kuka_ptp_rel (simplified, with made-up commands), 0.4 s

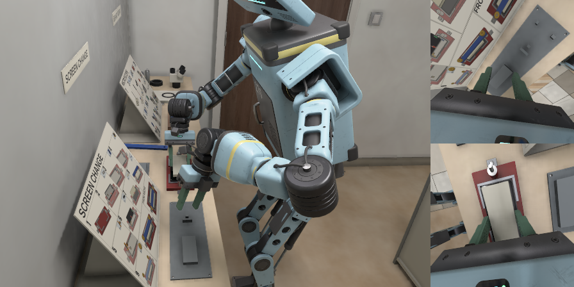R joints 53 24 -59 109 -130 89 -24, 383 -34 818, 0 30 -95, 100 -1 0, 53. L joints 66 70 -70 135 -131 80 0, 375 306 888, 31 5 -95, -87 -40 -30, 44. Torso joints 469. Base. Camera 437 1093 1518, -14 -87 -48, -99 13 6

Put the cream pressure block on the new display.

R: PTP_REL {A1 -0.46, A2 -0.11, A3 -0.56, A4 -1.26, A5 -0.61, A6 -1.13, A7 -0.56}
R: GRIP(49.1)
